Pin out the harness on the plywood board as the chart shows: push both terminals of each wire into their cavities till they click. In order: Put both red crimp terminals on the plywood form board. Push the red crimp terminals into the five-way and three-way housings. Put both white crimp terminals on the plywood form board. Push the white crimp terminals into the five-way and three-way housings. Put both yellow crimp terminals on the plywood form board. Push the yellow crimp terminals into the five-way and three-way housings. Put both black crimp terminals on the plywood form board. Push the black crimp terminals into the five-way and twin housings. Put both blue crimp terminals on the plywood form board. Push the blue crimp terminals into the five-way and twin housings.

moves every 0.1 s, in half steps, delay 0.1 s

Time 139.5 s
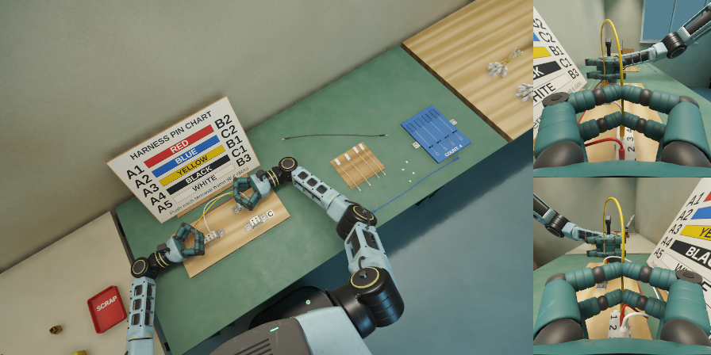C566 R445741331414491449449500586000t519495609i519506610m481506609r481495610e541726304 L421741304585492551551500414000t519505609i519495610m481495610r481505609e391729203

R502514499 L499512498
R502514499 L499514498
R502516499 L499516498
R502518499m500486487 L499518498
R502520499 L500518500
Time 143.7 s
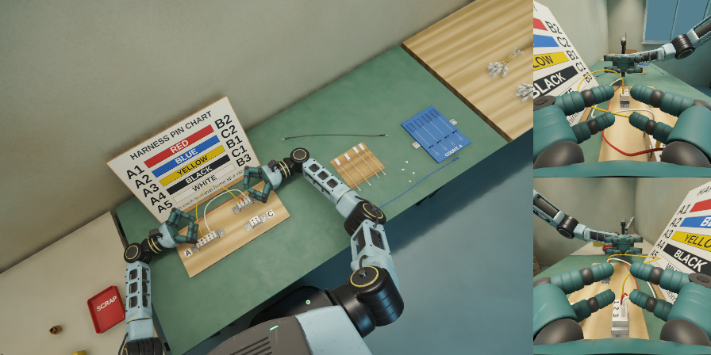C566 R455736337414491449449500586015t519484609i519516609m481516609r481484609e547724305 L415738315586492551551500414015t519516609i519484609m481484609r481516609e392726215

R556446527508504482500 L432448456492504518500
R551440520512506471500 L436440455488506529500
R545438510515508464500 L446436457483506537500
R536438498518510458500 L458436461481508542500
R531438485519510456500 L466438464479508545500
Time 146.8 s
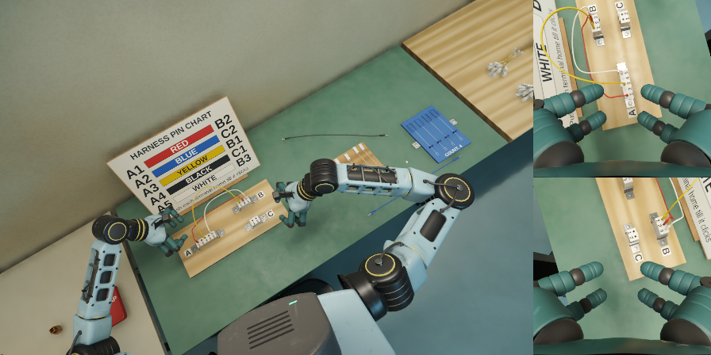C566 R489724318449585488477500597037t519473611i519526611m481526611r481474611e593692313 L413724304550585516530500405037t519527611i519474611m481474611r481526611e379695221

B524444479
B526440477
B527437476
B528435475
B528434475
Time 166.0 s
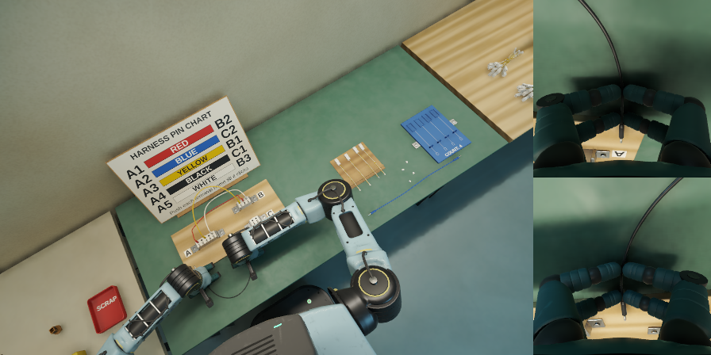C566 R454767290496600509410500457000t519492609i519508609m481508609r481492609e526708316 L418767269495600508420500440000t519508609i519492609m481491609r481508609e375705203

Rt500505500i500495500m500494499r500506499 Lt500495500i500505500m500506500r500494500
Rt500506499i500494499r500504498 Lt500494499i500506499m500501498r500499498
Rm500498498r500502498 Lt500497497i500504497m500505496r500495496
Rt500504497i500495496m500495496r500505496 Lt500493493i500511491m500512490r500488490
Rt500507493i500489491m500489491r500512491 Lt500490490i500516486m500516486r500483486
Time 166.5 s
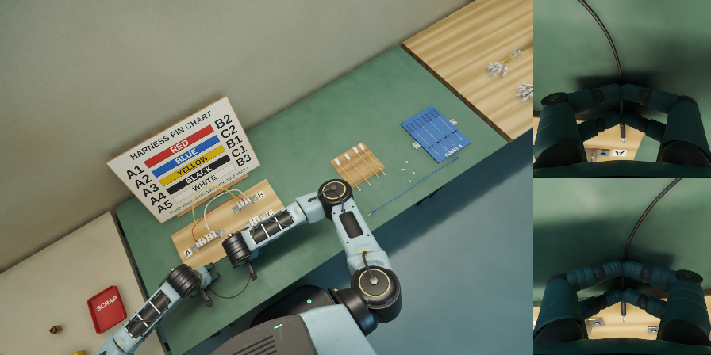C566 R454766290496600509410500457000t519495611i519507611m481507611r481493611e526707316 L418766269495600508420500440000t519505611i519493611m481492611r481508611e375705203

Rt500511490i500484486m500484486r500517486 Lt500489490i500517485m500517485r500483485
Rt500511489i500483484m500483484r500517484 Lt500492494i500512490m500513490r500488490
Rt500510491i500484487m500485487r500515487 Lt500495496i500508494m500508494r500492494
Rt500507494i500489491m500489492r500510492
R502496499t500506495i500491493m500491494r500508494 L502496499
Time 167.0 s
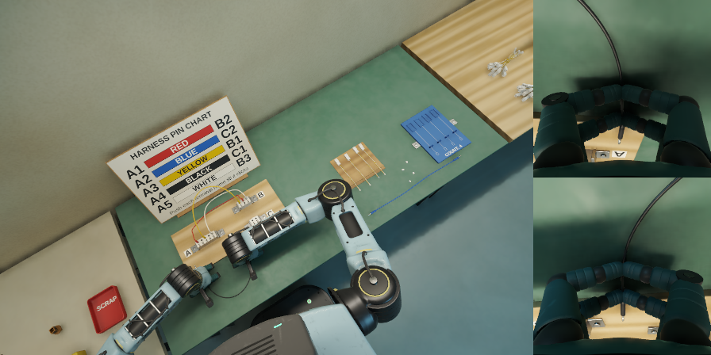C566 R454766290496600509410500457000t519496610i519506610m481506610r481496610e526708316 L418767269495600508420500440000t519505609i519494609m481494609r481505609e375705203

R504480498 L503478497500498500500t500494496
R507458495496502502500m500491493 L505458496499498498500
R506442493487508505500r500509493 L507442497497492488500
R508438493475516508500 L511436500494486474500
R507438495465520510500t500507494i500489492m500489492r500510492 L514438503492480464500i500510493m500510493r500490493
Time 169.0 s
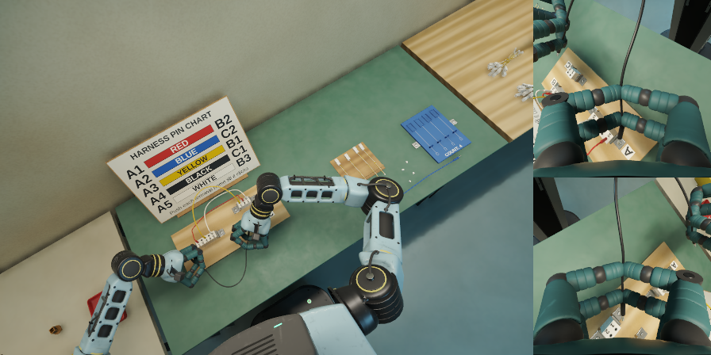C566 R459731291459572444409465521000t519496610i519506610m481506610r481495610e557707316 L427732277569572508476534409000t519504609i519494609m481495609r481505609e373700198

R514476518458524513500 L508474525493476457500t500491493i500514489m500514489r500487489
R514478518458524513500 L508476525492476458500t500492494i500512490m500512490r500488490
R512482519456524514500 L507480527492476458500i500511491m500512491r500489491
R512486519456524514500 L507484527492476458500i500512490m500513490r500488490
R513490521458526513500 L504488526491476456500i500511491m500511491r500489491
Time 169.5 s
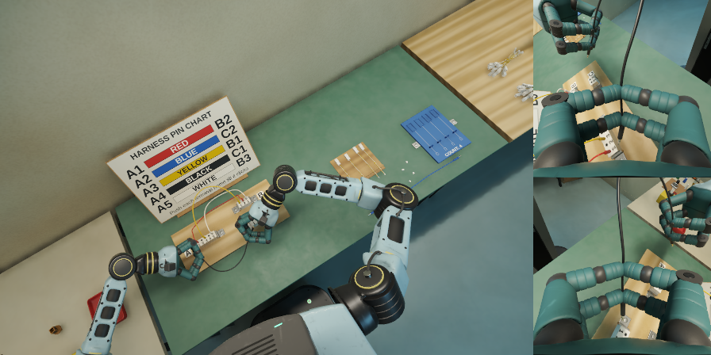C566 R461726294444550434417467545000t519496610i519506610m481506610r481495610e565708312 L429726282585550517500532405000t519504609i519494609m481494610r481505609e374703197

R511492521459526515500 L502490527493474455500i500513490m500513490r500488490
R510496524459526515500 L502494525493474457500t500491493i500514489m500514488r500487489
R510500524459524515500e528512473 L500500526492474458500t500492494i500513490m500513490r500488490
R508504525458524513500 L500504526492476458500i500511491m500511491r500489491
R507506523458524513500 L497508525491476456500t500494496i500510493m500510493r500491493
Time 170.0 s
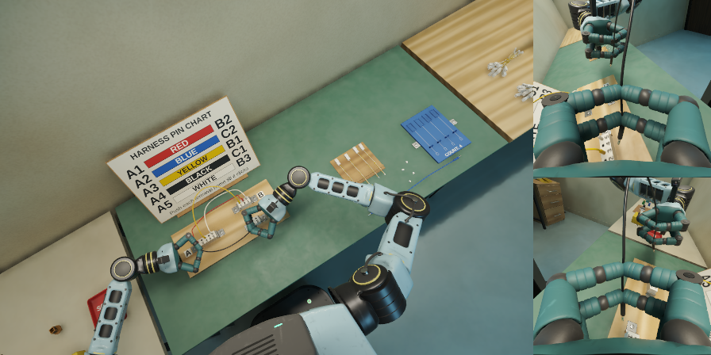C566 R463724299430526434429476566000t519496609i519506610m481506610r481495610e573711306 L430724288592526530524524406000t519504609i519494609m481494610r481505609e376709195

R506512526458524513500t500509493i500487489m500487489r500512489 L497512525491476456500t500493494i500511491m500511491r500489491
R505516524458524513500t500508494i500488491m500489491r500511491 L495514524493474457500t500492494i500513490m500513490r500488490e530552490
R502522525460526512500t500507495i500489492m500490492r500510492e505548459 L493522525492474458500t500493494i500511491m500511491r500489491e539562490
R500528526461524511500i500488491m500489491e496558452 L491528525492476460500t500492494i500513490m500513490r500488490e547568494
R498536527471518509500i500490492m500490493r500509493e484560455 L488538524494482470500t500491493i500514488m500514488r500487489e547562505
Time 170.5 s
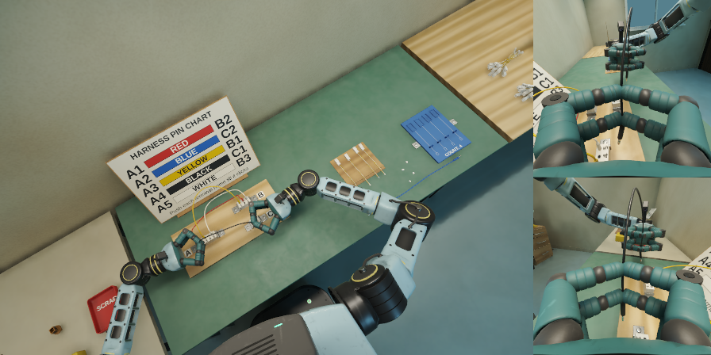C566 R463726304419502442442492581000t519496610i519507610m481506610r481495610e576716301 L429726294590501544544508410000t519505609i519494610m481494610r481505609e381717193

R496542523i500488490m500489491r500511491e475554465 L490542523t500490492i500515487m500515487r500485487e545552514
R495534515t500508493i500487489m500487490r500512490e476538479 L493534516i500514488m500514488r500486488e532536515
Rt500506496i500490493m500491494r500509494 Lt500494495i500510492m500510492r500490492
Lt500495496i500508494m500508494r500492494
Rm500491493
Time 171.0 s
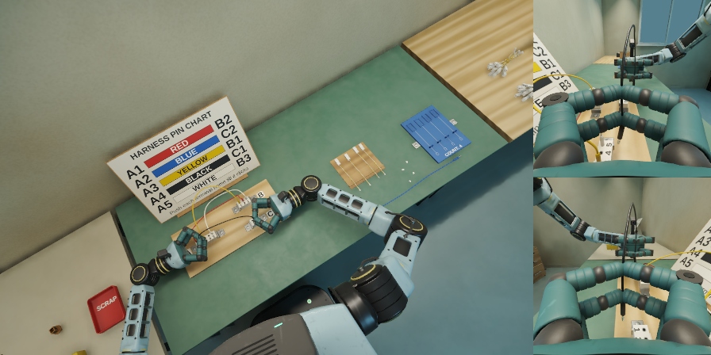C566 R463732309415491449449500586000t519496610i519507610m481506610r481495610e573725294 L427732298586491551551500414000t519504609i519494610m481494610r481505609e388726195

Rr500509493
hold
R500500500
R497500503 L500500504
R493502509 L497500510
R487504516 L495504519
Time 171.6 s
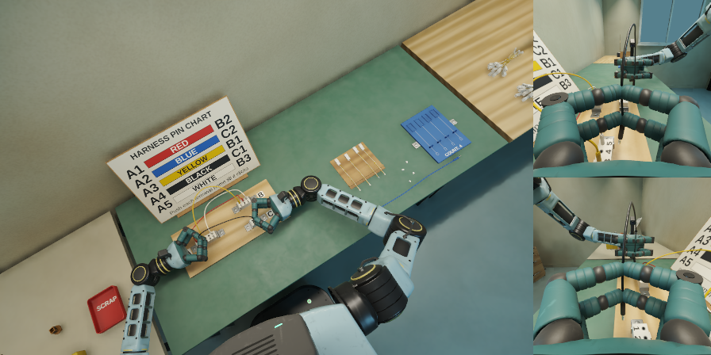C566 R462732309414491449449500586000t519496610i519507611m481506610r481495610e572725294 L427732298586491551551500414000t519505609i519494610m481494610r481505610e389727195

R481508523 L495506524
R478512526 L494512528
R478516524 L493514526
R482522518 L496522521
R486528512 L498528516
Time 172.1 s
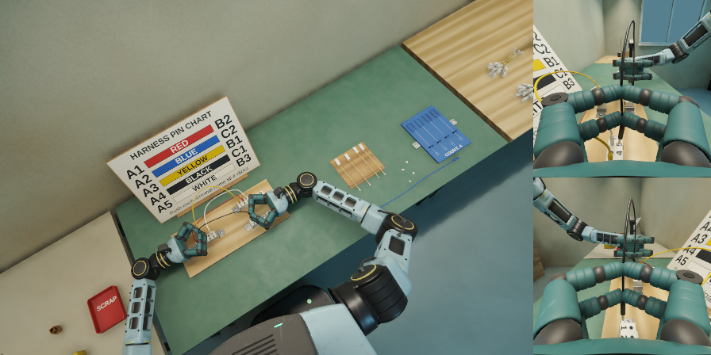C566 R459734313415491449449500586000t519496610i519507611m481506610r481495610e567727296 L426734303586491551551500414000t519505609i519494610m481494610r481505610e390728200

R491528506 L499528509
R496524502 L502524504
R497518499 L503518501
R497514497 L504514500499498503500
R496512495 L505512502
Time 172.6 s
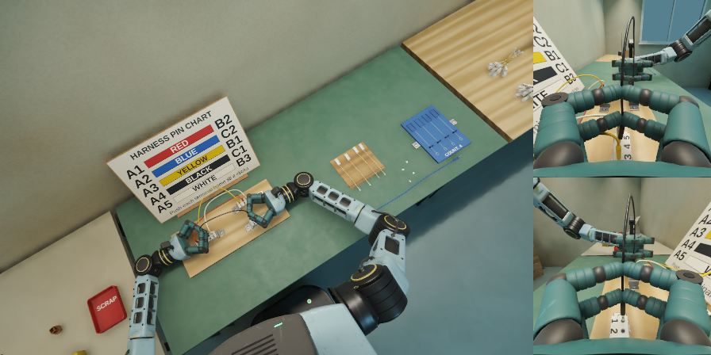C566 R457739315415491449449500586000t519496610i519507611m481506610r481495610e563729296 L425739305586491551551500414000t519505609i519494610m481494610r481505610e392729203

R496510495 L505510502
L501506502500500500500
R499504498 L496504500
R503504501 L493502499
Rt500507495i500490492m500491493r500509493 L491504499
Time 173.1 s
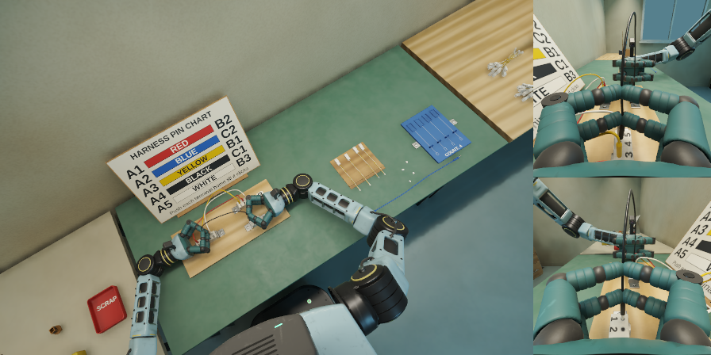C566 R456741315414491449449500586000t519496610i519507611m481505610r481496610e562730296 L426741306586492551551500414000t519505609i519494610m481494610r481505610e392729204

R503504501t500508494i500488490m500489491r500510491 Lt500494496i500509493m500509493r500491493
Rt500509493i500487489m500488490r500512490 L496504500t500493495i500511492m500511492r500490492
R502504499t500509492i500485487m500486488r500513488 Lt500492494i500512490m500512490r500488490
Rt500510491i500484486m500485487r500515487 Lt500491493i500514489m500513489r500487489
Rt500511490i500483484m500484485r500516485 Lt500491492i500515487m500515487r500486487
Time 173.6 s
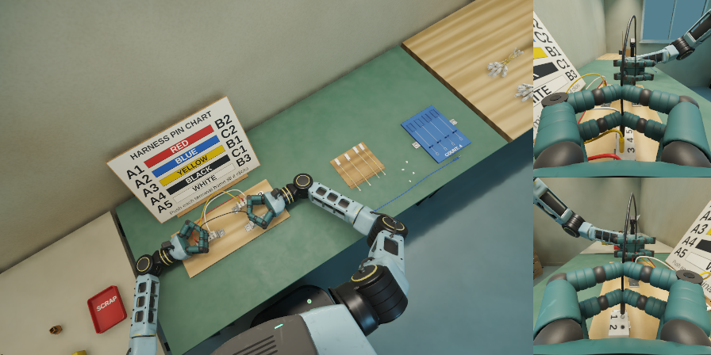C566 R457741315414491449449500586000t519496610i519507610m481506610r481495610e562730296 L425741306586491551551500414000t519505609i519494610m481494610r481505610e393729204

Lt500490491i500516486m500516486r500485486
Ri500483485
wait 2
R500504500 L502504499
R500508500 L502508499t500490492
R500510500 L502510499
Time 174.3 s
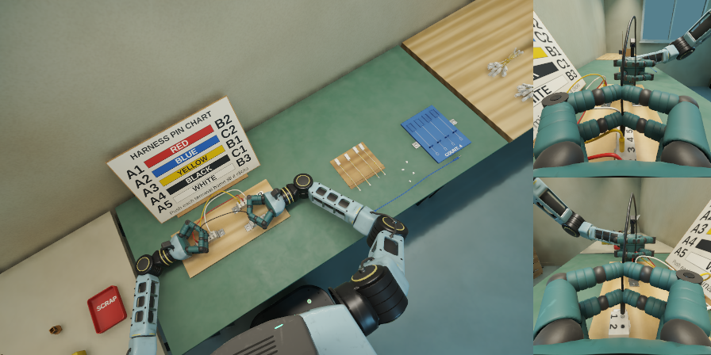C566 R457742315414491449449500586000t519496610i519506610m481506610r481496610e562730296 L425741306586492551551500414000t519504609i519494609m481495609r481505610e392729204

R502512499 L499514498
R502514499 L499516498
R502518499 L499518498
R500518500m500485486r500514487 L500518500
R500518500 L498518501
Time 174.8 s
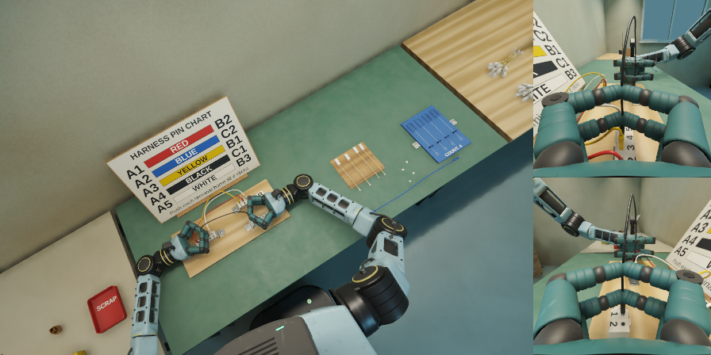C566 R457743315414491449449499586000t519496610i519506610m481505609r481496609e561730296 L425743306586491551551500414000t519504609i519494609m481495609r481505610e393730205

hold
Rr500515486
hold
hold
R500506500 L499504498
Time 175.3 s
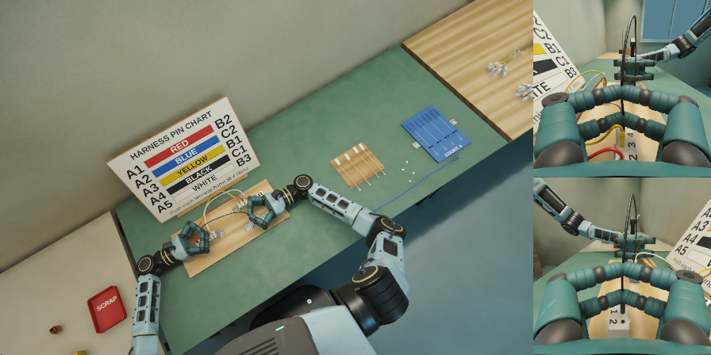C566 R457744315414491449449499586000t519496610i519506610m481505610r481496609e561730296 L425744306586492551551500414000t519504609i519494609m481495609r481505610e393730206

R500500500 L499500498
R500496500 L499494498
R502492499 L499492498
R502492499 L501490497
L501492497
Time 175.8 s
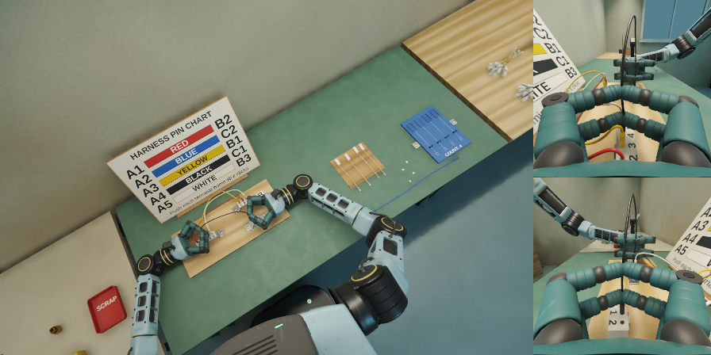C566 R457743315414492449449500586000t519496610i519506610m481505610r481496610e561730296 L425743306586492551551500414000t519504609i519494609m481495609r481505610e393730205

Rt500508493i500487489m500488490r500512490 Lt500492494i500512490m500511490r500488490
Rt500507495i500488491m500490492r500510492 Li500513489m500512489r500487489
Rt500508493i500487489m500488490r500512490 Lt500491493i500514488m500514488r500486488
Rt500509493i500486488m500486489r500513489 Lt500490491i500516486m500515486r500485486
Rt500509492i500485487m500486488r500514488
R501498497t500505495i500490491m500491492r500508492 L501498497t500495494i500510490m500509490r500490490
R501500497t500496498i500501496m500502497r500498497 L501500497t500504499i500499497m500498497r500501497
Rt500491499i500508499m500509499r500490499 Lt500510500i500491499m500490499r500509499
R504500498t500490500i500509500m500510500r500489500 L498498494t500511501i500490500m500490500r500511500
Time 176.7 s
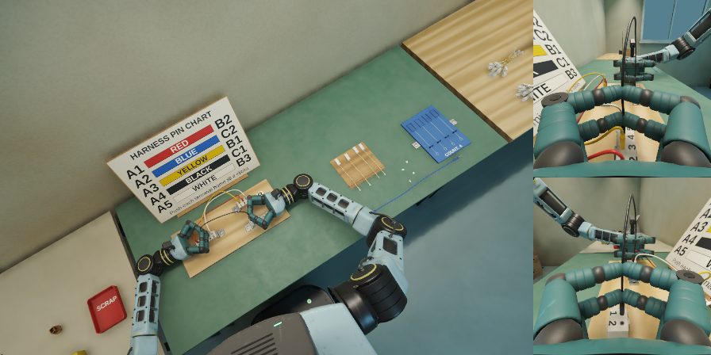C566 R457743315414491449449500586000t519495609i519507609m481506610r481494609e562730295 L425743306586491551551500414000t519506608i519494609m481494609r481506609e393730205

R521490509m500509500r500490501 L481490486t500509501i500491501m500491501r500510500
R538480519501500497500m500504500r500496500 L461482473499500503500t500503501i500496501m500496501r500505501e476482479
R559466528505500491500m500501500r500499500e547462515 L442468459495500509500r500501500e461468462
R571456527510500483500 L435456447490500517500t500499500e448452448
R575454519517500474500 L445452440485500526500m500501500r500499500e442440437
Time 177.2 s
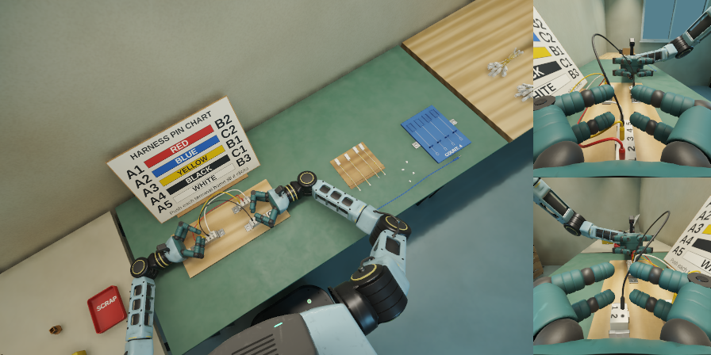C566 R461741317414493449449500586014t519485609i519515609m481516609r481484609e565728296 L420741303585493551552500414016t519516609i519484609m481484609r481517609e390728202

R572458507521500466500 L462458438479500534500
R568466492525498460500 L488466438475502540500
R568476481526498457500 L512476439474502543500
R569486468525498455500 L540486440475502545500
R571498458525498455500 L566498441475500545500
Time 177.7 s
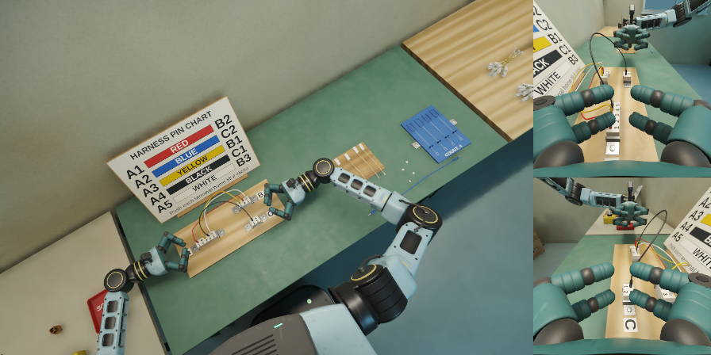C566 R475734319415519450449500586014t519485609i519515609m481516609r481484609e581712299 L413734292584519551552500414015t519516609i519484609m481485609r481516609e380715188

R574512448525498455500 L594510444475500545500
R574522442525498455500t500494500i500506500m500506500r500495500 L615522449474500543500t500506500i500494500m500494500r500506500
R569532442526498457500t500489502i500511502m500511502r500490502 L630530458474502543500t500511502i500489502m500489502r500511502
R564538446524498458500 L639536465475502540500
R558542452525498460500i500506501m500506501 L642540477477502540500i500494501
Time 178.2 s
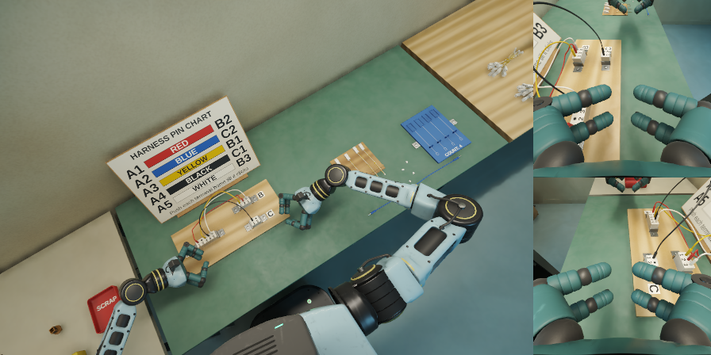C566 R489737310426551456449500586024t519480609i519520610m481520610r481480609e593689297 L431737282574551544552500414025t519521610i519480610m481480610r481520610e376705182

R553544461524498458500i500503500 L640542488477500540500
R542546476524500458500 L626542507476500542500r500501500
R529542492524498458500r500499500 L606540522477498544500
R512532508522498463500 L569530532480498541500
R499520520518500471500 L535520533485498532500
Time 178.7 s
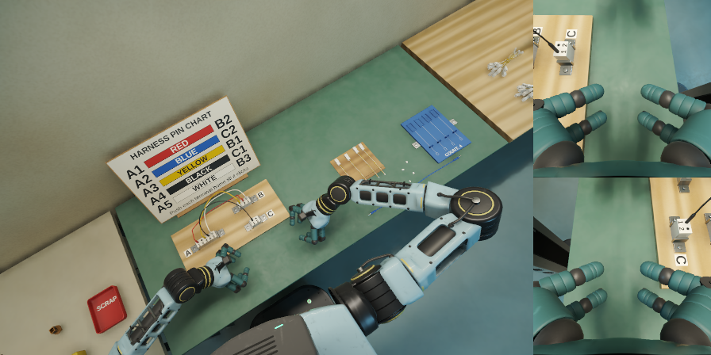C566 R499746304444575466449500586036t519474611i519526611m481526611r481474611e595675296 L456746280557575532550499414037t519527611i519474611m481474611r481526611e379713201

R495510519514502481500 L514508523491498521500
R495504513
L499500503
hold
hold
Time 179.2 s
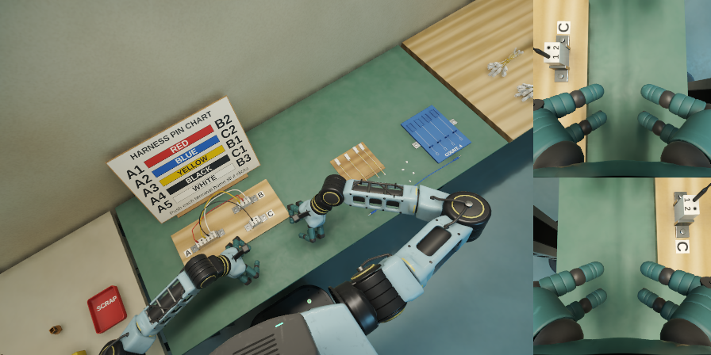C566 R499749307454585473449500586036t519474611i519526611m481526611r481474611e594686296 L461749284545585527551500414037t519527611i519474611m481474611r481526611e383715215

hold
hold
hold
L498500496
R498498496
L498500496
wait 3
B499496500
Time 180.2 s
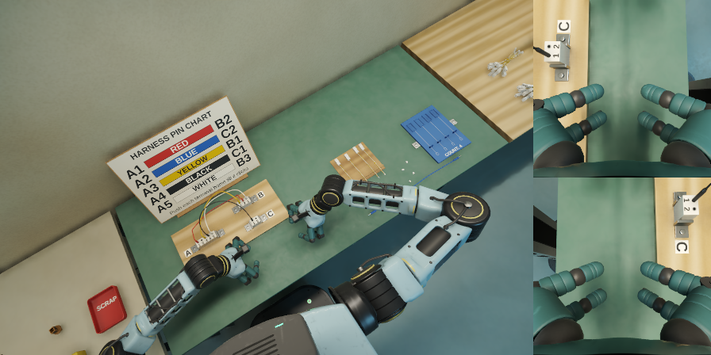C566 R498749307454585473449500586036t519474611i519526611m481526611r481474611e594686296 L460749284545585527551500414037t519527611i519474611m481474611r481526611e383715215

B498489500
B497480500
B496472500
B494465500
B493458500
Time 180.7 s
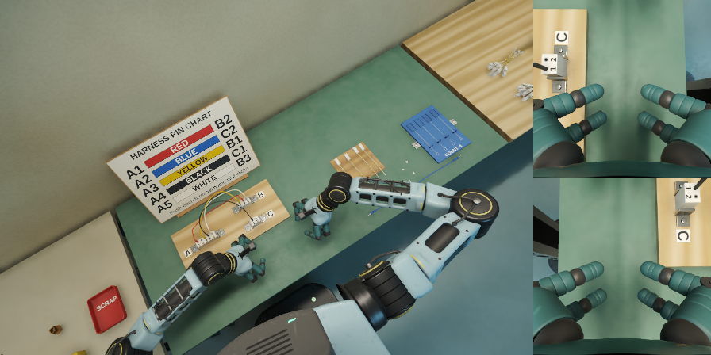C566 R505749310454585473449500586036t519474611i519526611m481526611r481474611e601686299 L467749287545585527551500414037t519527611i519474611m481474611r481526611e390715217

B492451500
B491446500
B490442499
B490438499
B490435500
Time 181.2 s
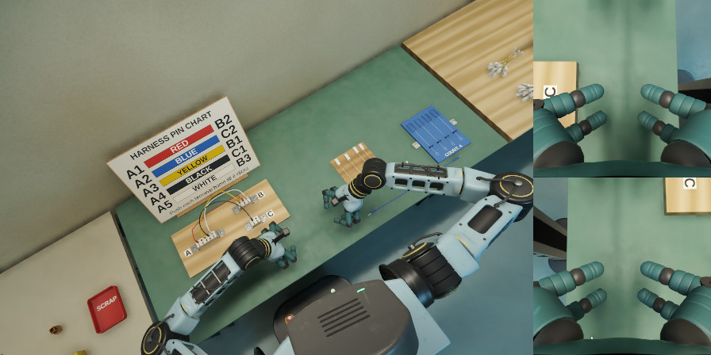C566 R530749320454585473449500586036t519474611i519526611m481526611r481474611e626686309 L492749297545585527551500414037t519527611i519474611m481474611r481526611e415715227

B489433500
B489432500
B489433500
B489435499
B489437499
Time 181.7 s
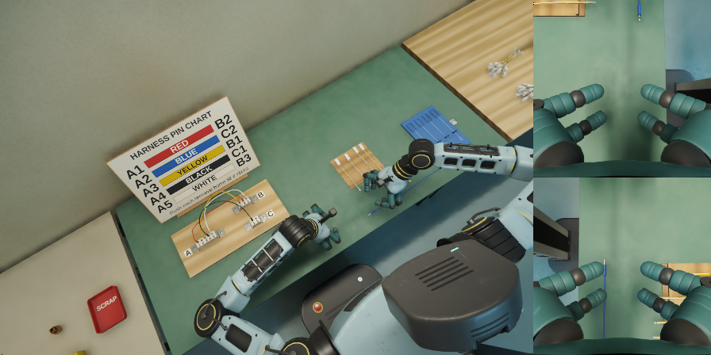C566 R563749333454585473449499586036t519474611i519526611m481526611r481474611e659686322 L525749310545585527551500414037t519527611i519474611m481474611r481526611e448715241

B490440500
B491445500
B492450500
B493456500
B494463500
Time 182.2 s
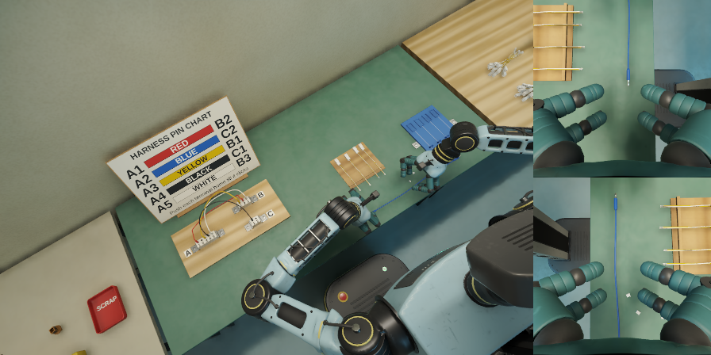C566 R593749345454585473449500586036t519474611i519526611m481526611r481474611e688686334 L554749322545585527551500414037t519527611i519474611m481474611r481526611e477715252

R498498496 B495470500
B496478500
B498486500
hold
hold
